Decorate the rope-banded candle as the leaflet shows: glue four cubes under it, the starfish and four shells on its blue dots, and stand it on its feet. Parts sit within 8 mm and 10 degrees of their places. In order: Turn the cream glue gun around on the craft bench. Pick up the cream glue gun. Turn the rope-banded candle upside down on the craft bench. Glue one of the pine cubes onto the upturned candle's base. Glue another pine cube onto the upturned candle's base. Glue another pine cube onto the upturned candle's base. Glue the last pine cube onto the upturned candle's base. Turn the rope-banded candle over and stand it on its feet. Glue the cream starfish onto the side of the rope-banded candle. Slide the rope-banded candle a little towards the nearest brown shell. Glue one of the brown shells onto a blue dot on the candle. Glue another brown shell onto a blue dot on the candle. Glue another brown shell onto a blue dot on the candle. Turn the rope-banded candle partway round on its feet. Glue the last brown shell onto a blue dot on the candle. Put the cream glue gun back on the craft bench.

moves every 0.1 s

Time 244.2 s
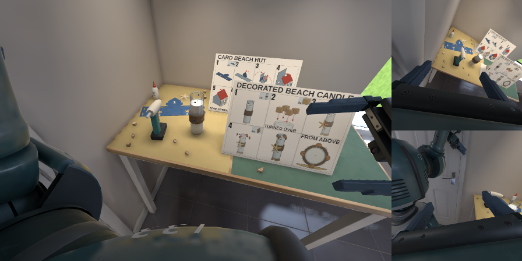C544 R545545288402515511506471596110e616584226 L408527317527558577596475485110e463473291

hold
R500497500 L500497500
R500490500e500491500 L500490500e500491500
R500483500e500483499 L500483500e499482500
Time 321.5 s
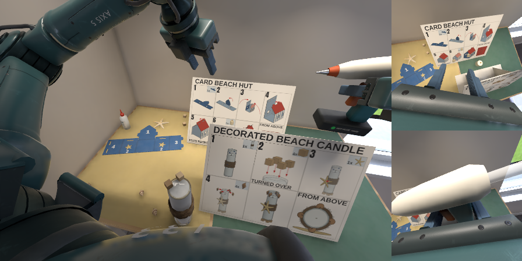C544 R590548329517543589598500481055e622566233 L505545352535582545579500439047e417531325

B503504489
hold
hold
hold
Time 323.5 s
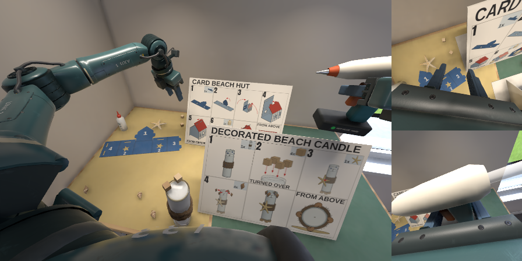C544 R590547329517543589598500481055e622567233 L479592394520594528575504434047e413546326

L497546527e515517506
L498548526501502499500e517519506
L499548524501504498500e518517506
L501549521501505497500e519520504
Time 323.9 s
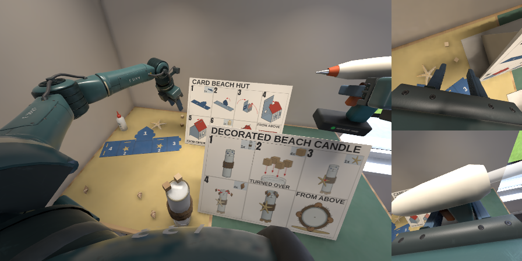C544 R590547329517543589598500481055e622566233 L478612404522594527572503431047e420553328

L502549518502506496500
L503547513503509495500
L503543508503510494500
L503534504502506496500
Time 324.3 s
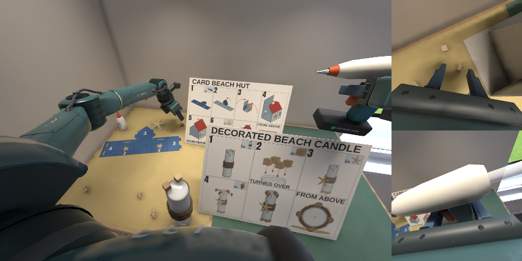C544 R590547329517543589598500481055e622566233 L478631409532591526563500423047e428563329

L502525501501502498500
L501512500
hold
L500500500
hold
L500500499500501500500
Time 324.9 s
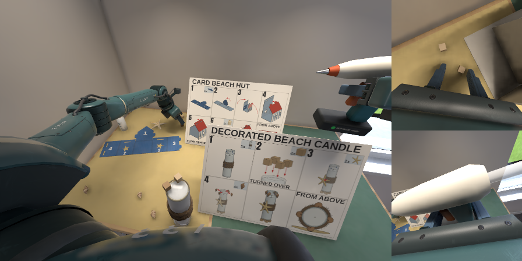C544 R590547329517543589598500481055e622566233 L479636409533591527563500422047e431566329

L502501499500504500500
L504501498500508500500
L506502497500510500500
L506502497500510500500
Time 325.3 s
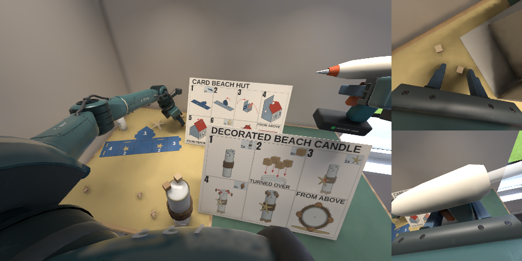C544 R590547329517543589598500481055e622566233 L480637408535591523555500417047e432567329

L505501498500509500500
L505501498500508500500
L503500498500505500500
hold
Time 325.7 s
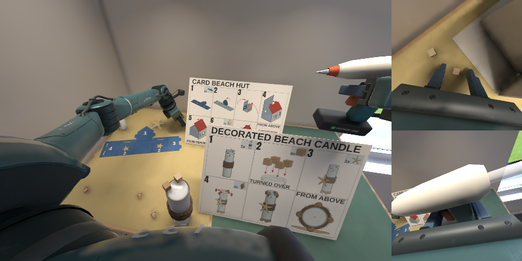C544 R590547329517543589598500481055e622566233 L482637408538591519546500411047e435568329

hold
L500500500
hold
L500502500
L500504500500500500482
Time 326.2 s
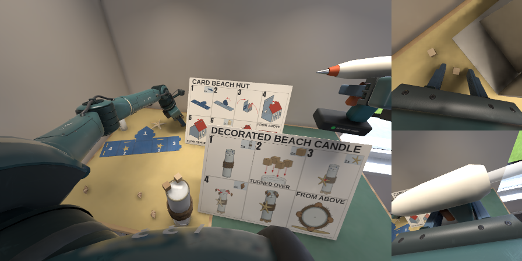C544 R590547329517543589598500481055e622566233 L482637408538591519546500411047e435568329

L500506500
L500506500
L500505500
L500504500
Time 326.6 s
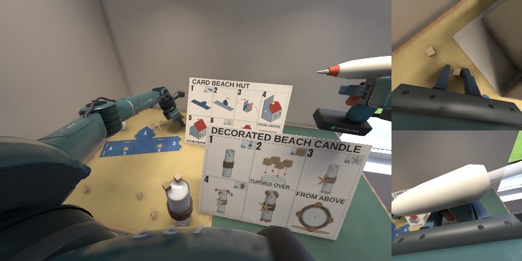C544 R590547329517543589598500481055e622566233 L482640408538591519545500411029e437569329

L500505500
L500505500
L500505500
L500505500
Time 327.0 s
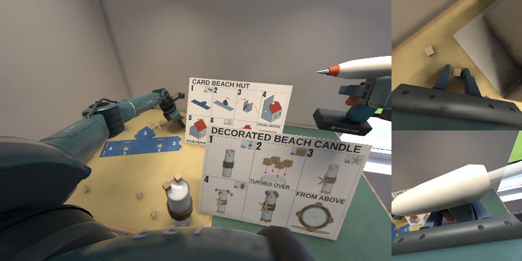C544 R590547329517543589598500481055e622566233 L482642408538591519546500411029e438570329

L500506500
L500500500
hold
hold
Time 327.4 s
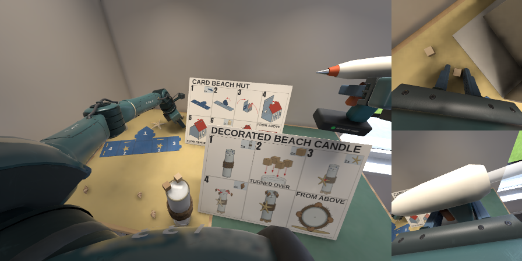C544 R590547329517543589598500481055e622566233 L482642408538591519546500411029e439570329

hold
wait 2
L500499499
L500499499500500500483
hold
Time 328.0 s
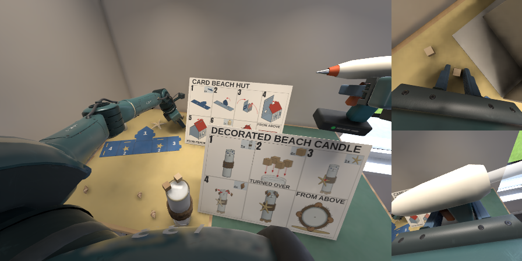C544 R590547329517543589598500481055e622566233 L482642408538591519546500411025e438570329

hold
hold
hold
hold
L500487500500500500497
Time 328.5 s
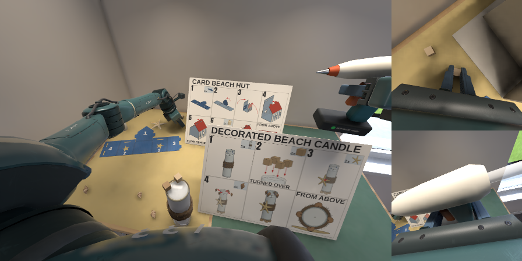C544 R590547329517543589598500481055e622566233 L482642408538591519546500411015e438570329

L500474499500499499497
L501462493499499496497
L504456485498499493500
L507452477498501491500
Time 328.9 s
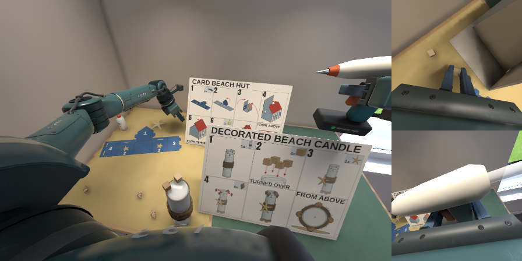C544 R590547329517543589598500481055e622566233 L483628405542589519547497412015e427564328

L509450471499504490500
L511451467499507489500
L513452465499508489500
L516454463499510489500
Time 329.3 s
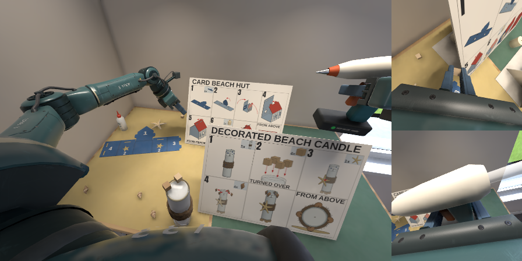C544 R590547329517543589598500481055e622566233 L487607391555582514538490408015e412558323

L518455462499511489500
L519456462500512489500
L521456461500513489500
L523457461499514488500
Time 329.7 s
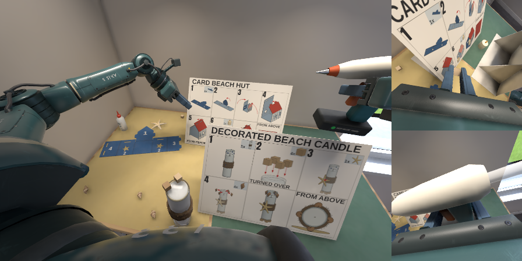C544 R590547329517543589598500481055e622566233 L495589375569573504521485403015e405555319

L525458461499514488500
L526459462499515487500
L528459462499516487500
L530461463499516486500
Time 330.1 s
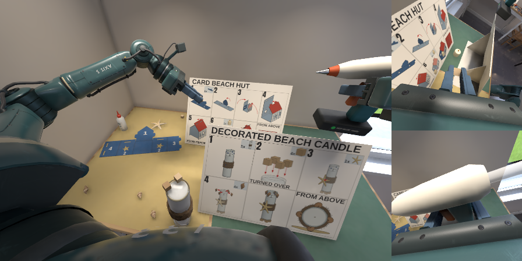C544 R590547329517543589598500481055e622566233 L506571359579559487497482402015e405555320

L532461463499516486500e512501508
L535462464499516485500
L537462466499516484500
L540465468498516483500
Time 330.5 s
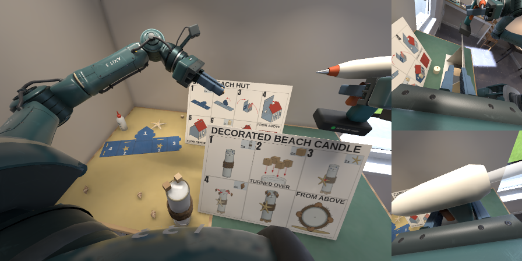C544 R590547329517543589598500481055e622566233 L520555344585542467470485406015e413556324

L543466471498515483500
L546469475498511482500
L548473478498506481500
L550481482499498481500
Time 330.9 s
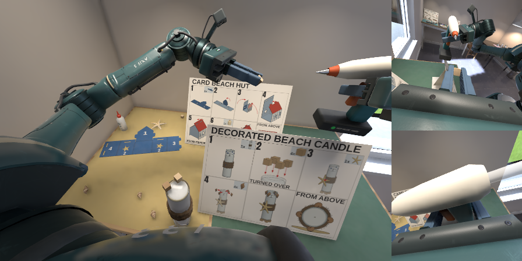C544 R590547329517543589598500481055e622566233 L539542332586518452452493413015e429562330

L549487486500491484500
L539494489501490490500
L527498491e513500502
L514501495500498499500e507498502
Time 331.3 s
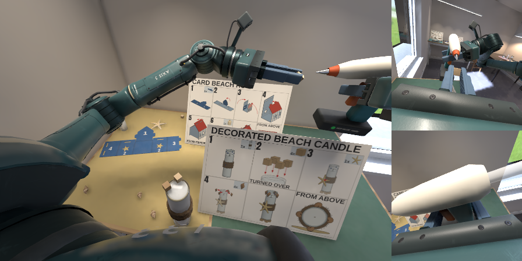C544 R590547329517543589598500481055e622566233 L556538327592504460460500408015e439566330

hold
hold
hold
hold
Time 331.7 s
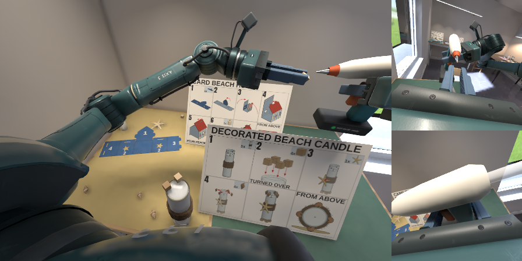C544 R590547329517543589598500481055e622566233 L557538327592504461461500408015e439566331

hold
B499502498
B496506493
B492513486
B487520480
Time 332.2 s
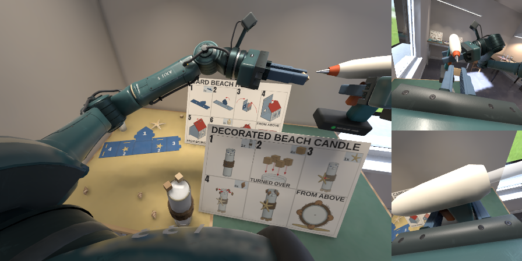C544 R590547329517543589598500481055e621566233 L557539327592504461461500408015e439565331

B483527473
B481531468
B479534465
B478535464
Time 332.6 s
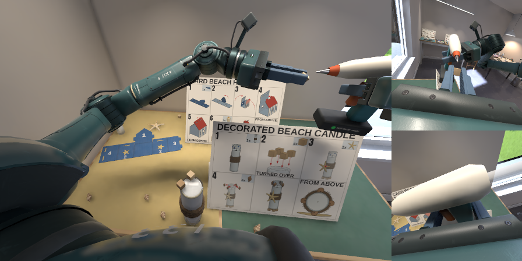C544 R590547329517543589598500481055e622566233 L557538327592504461461500408015e439566331

B478536463
B479534464
L500500500 B481531468
B484526473
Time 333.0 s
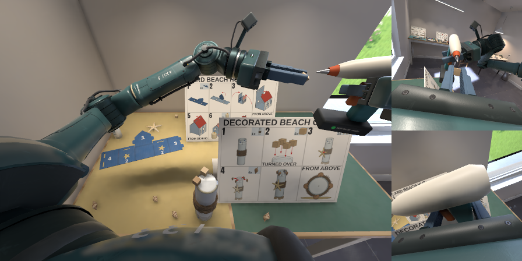C544 R590547329517543589598500481055e622566233 L557538327592504461461500408015e439566331

B487521478
B491515484
B495508492
hold
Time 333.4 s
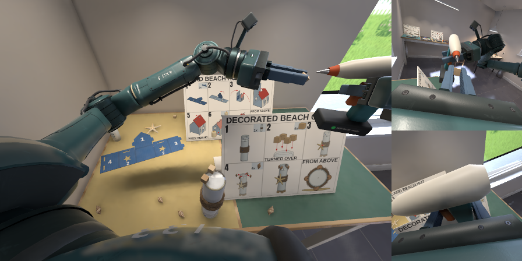C544 R590547329517543589598500481055e622566233 L557538327592504461461500408015e440566331

hold
hold
hold
hold
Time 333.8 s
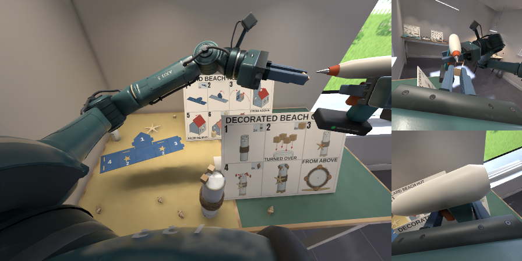C544 R590547329517543589598500481055e622566233 L557538327592504461461500408015e439566331

hold
R500499500500500500506 L500499500
L501494500
L501489500
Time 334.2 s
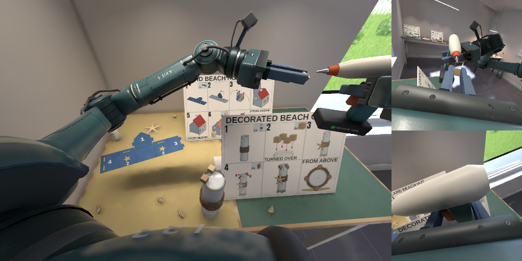C544 R590547329517543589598500481054e622566233 L557538327592504461461500408015e439565331

L502488499
L503489499
L503493499
hold
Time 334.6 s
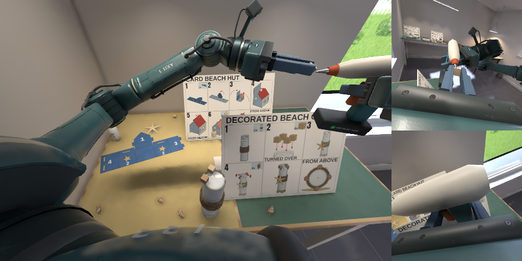C544 R590547329517543589598500481054e622566233 L558533327592504461461500408015e441562332

hold
R500499499500500500490
hold
hold
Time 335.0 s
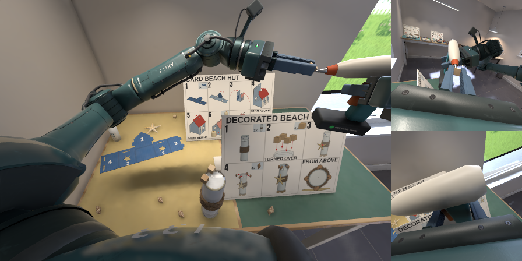C544 R590547329517543589598500481048e622566233 L558533327592504461461500408015e441562332

hold
hold
hold
R500500500500500500508
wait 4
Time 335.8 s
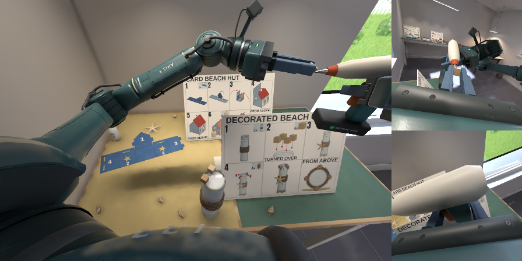C544 R590547329517543589598500481050e622566233 L558533327592504461461500408015e441562332

R499499499500500500508
hold
R499499500500500500508
R500499500
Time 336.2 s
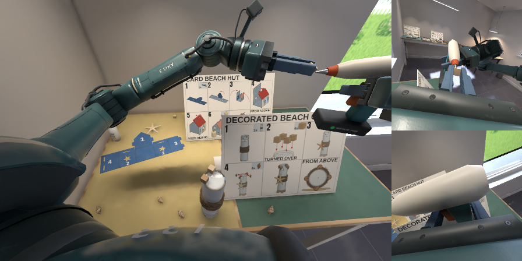C544 R590547329517543589598500481052e622566233 L558533327592504461461500408015e441562332

R500499500500500501508
hold
R500499500500500500508 L498500500
L489499504
